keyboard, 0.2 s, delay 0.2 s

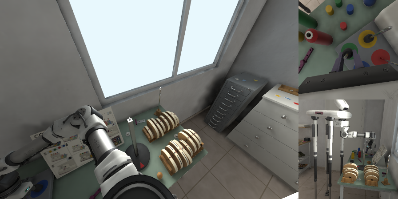R -546 641 27, 6 93 -36, -99 0 -16, 28. Base. Head -13 40. Camera 1486, 0 64 76, 100 0 0

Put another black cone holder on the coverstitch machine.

> f15 x6
